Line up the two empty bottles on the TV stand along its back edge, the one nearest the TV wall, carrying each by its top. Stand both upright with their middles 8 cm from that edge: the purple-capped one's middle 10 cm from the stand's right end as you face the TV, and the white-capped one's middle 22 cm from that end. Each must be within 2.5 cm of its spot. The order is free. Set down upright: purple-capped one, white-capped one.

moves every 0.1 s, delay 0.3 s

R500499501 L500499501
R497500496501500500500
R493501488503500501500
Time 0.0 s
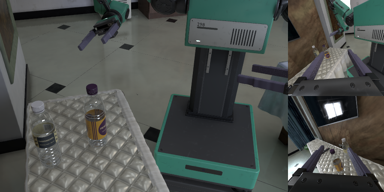C535 R461591451471513405414540532080e475518479 L560583395423514562563513576080e649593415

R487502478508499502500 L501500500
R482503470512499503500
R480503467515499504500e533487456
R480504467517498505500e537492452
R480505468518498505500
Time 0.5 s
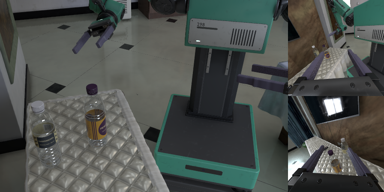C535 R456592444472520406413535534080e479515475 L560583395423514562563512576080e649593415

R480505470518498505500
R480506470517498504500
R479507469517499504500
R480508469516499505500
R482509471514499504500
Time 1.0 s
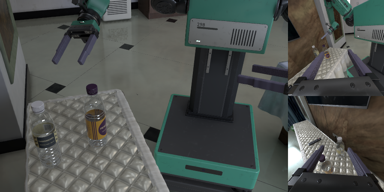C535 R446595427473545415409517538080e497511454 L560583395423514562563512576080e649593415

R485509476510499503500
R489509482507500502500
R494506489504500501500
hold
hold
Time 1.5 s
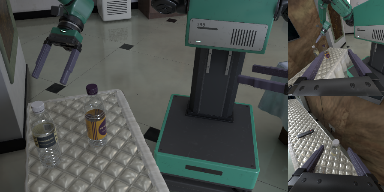C535 R437600411471562427408502538080e508517441 L560583395423514562563512576080e649593415

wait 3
R500499501
hold
hold
R500500500
R498504495
R495510488
R492517482
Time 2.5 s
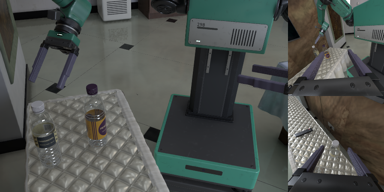C535 R435601410471564429408500538080e508518439 L560583395423514562563512576080e649593415

R490520478
R490519479
R492516482499501501500
R494511487e493508496
R496508491e494505498
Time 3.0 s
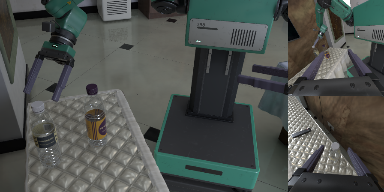C535 R432607402471564429408500538080e505523436 L560583395423514562563512576080e649593415

R498504496
hold
hold
hold
hold
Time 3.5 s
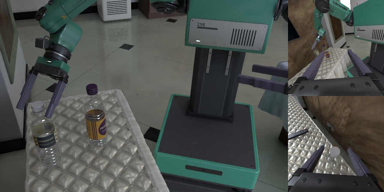C535 R429614395470563429408500539080e501528434 L560583395423514562563512576080e649593415

R501499500500500500460
R501499500500500500460
R500499501500500500460
hold
R500499501500500500478
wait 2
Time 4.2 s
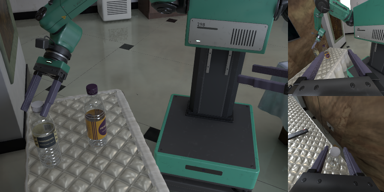C535 R429614395470564429408500539040e501528434 L560583395423514562563512576080e649593415

hold
R500498500500500500497
R500497500
R500492500
R501487501
R501484501
R501484501501499500500
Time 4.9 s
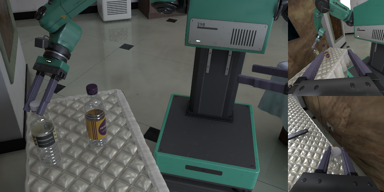C535 R429613395470564429408500539031e501527434 L560583395423514562563512576080e649593415

R500487500
R500494501500500500500
R500498501
L500499501
hold
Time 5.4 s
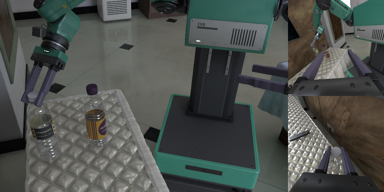C535 R429606395470564429408499538031e505524435 L560583395423514562563512576080e649593415

R499499504500501500500
R498499512500502500500
R496499523500504500500
R494499532500507500500
R493499538499509500500
R492499541499511500500
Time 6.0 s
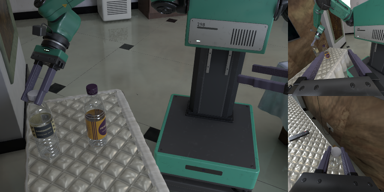C535 R429606397469564430408500540031e504524435 L560583395423514562563512576080e649593415

R492502540500511500500e493494508
R493507535500509500500
R495511527500506500500
R497515518
R498514511
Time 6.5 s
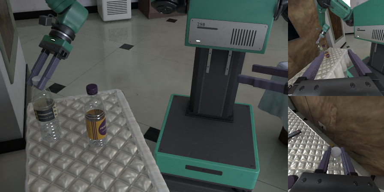C535 R425606417458564435416500554031e502521439 L560583395423514562563512576080e649593415

R499512505501501500500
R500507502
R501503501500500500500
hold
hold
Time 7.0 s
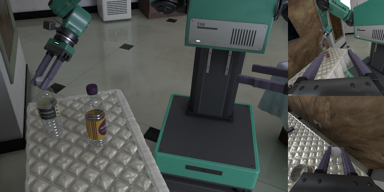C535 R423614425454564438419500559031e495524439 L560583395423514562563512576080e649593415

hold
R500501500500500499540
R500501500500500499540
R501501500500500500540
R501501500500500500540
R500499500500500500520
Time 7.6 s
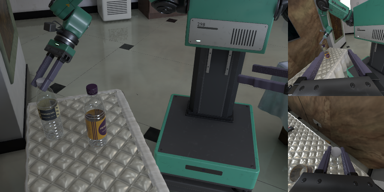C535 R423614425454564438419500559031e495524440 L560583395423514562563512576080e649593415

hold
hold
hold
R501499501
R502498502
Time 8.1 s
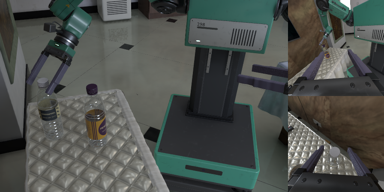C535 R423614425454564438419500559080e495524439 L560583395423514562563512576080e649593415

R504493505
R508487510
R516480516500496500500
R527474519500490499500
R536474518501485499500
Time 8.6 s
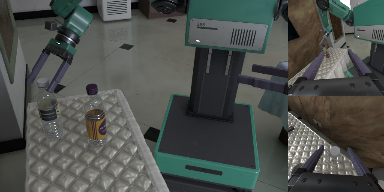C535 R424612427454564438419500559080e495523440 L560583395423514562563512576080e649593415

R541478513502483499500
R544485506502481499500
R546491501501480499500e515492505
R546496497501482499500e516493504
R544499495501484499500
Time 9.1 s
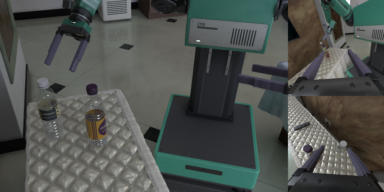C535 R441601435469566431409500541080e503516444 L560583395423514562563512576080e649593415

R537501493501487499500
R526504492501491499500
R516504493500495499500
hold
R502500500500499500500
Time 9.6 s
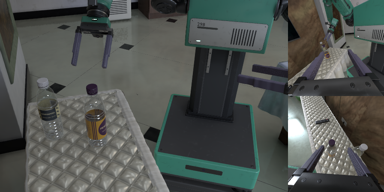C535 R462600432489567427401500514080e512513444 L560583395423514562563512576080e649593415

hold
hold
R499506494
R498512487
R498518481
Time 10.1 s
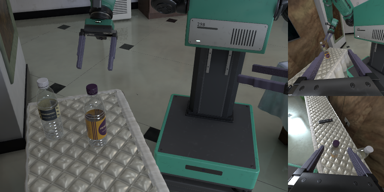C535 R465601431492568427401500511080e514513444 L560583395423514562563512576080e649593415

R498520478500499500500
R498519478
R498517481
R499513486
R500508491
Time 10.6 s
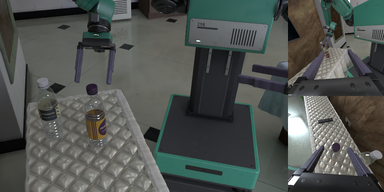C535 R464609422493568427401500510080e512517440 L560583395423514562563512576080e649593415

R500503496
hold
hold
R500500501500500500460
R500500501500500500460
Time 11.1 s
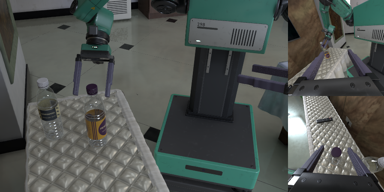C535 R464614416493568427401500510080e510520437 L560583395423514562563512576080e649593415

R500499501500500500460
R500499501500500500481
hold
hold
hold
R500498500500500500497
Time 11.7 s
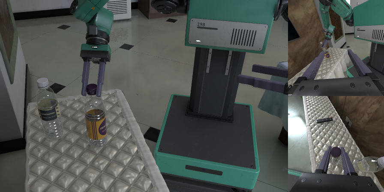C535 R463614416493568427401500510030e510520437 L560583395423514562563512576080e649593415

R500495500
R500490501
R500485501
R501483501
R500485501
R500491500
R500497500499500501500
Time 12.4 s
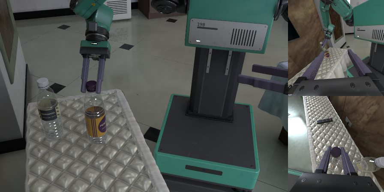C535 R463611416493568427401500510030e513519438 L560583395423514562563512576080e649593415

Re500498503
hold
hold
R495499509500503500500
R489498518500506500500
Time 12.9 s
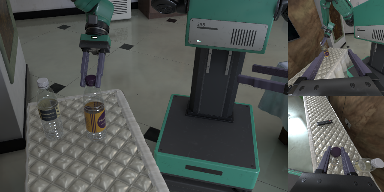C535 R463607416492567427401500510030e516517440 L560583395423514562563512576080e649593415

R481498528500510499500
R475498533500514499500
R472499534500518500500
R471499532501519500500
R470498530501520500500
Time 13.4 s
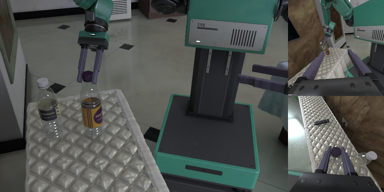C535 R459606423486567427402500518030e512516441 L560583395423514562563513576080e649593415

R469498528500520501500
R467499526500520501500e489500504
R465499525500520500500
R462499524500519500500
R458500522501518500500
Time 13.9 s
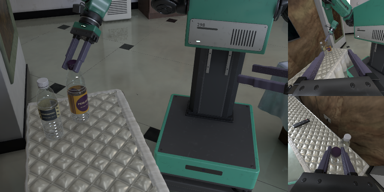C535 R442606441461568438415500553030e503516444 L560583395423514562563512576080e649593415

R459504519501515500500
R463508515500511501500
R473513510500506501500
R483516506
R491515503
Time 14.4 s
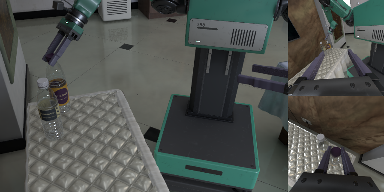C535 R423606451445568452434501575030e496518444 L560583395423514562563512576080e649593415

R497511502
R500506501
hold
hold
hold
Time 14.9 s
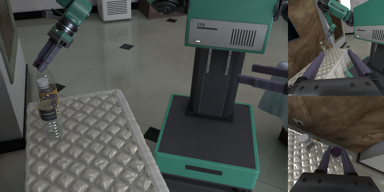C535 R414614454442568455438500579030e486524446 L560583395423514562563512576080e649593415

R500501500500500500540
R500501500500500500540
R500501500500500500540
R500499500500500500529
hold
hold
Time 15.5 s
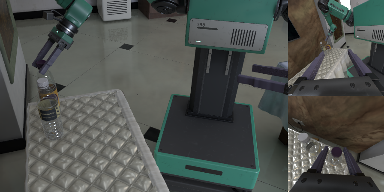C535 R414615454442568455438500579066e486524446 L560583395423514562563512576080e649593415

hold
hold
hold
hold
R501499501
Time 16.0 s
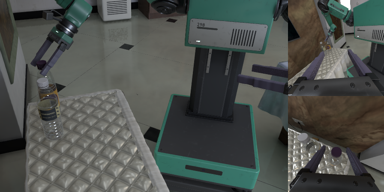C535 R414614454442568455438500579077e486524446 L560583395423514562563512576080e649593415

R502498501
R505493504
R511487509
R518479514
R524470518
R526466520e526481504
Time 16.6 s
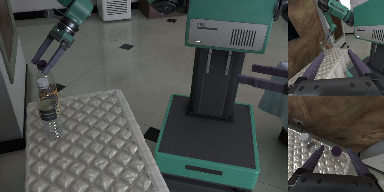C535 R415613455442568455438500579080e487523446 L560583395423514562563512576080e649593415

R524468519
R520473516
R516479512
R510486508
R504493504
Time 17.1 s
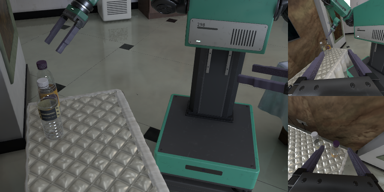C535 R427597465442568455439500579080e498515447 L560583395423514562563512576080e649593415

hold
R500500501
hold
hold
hold
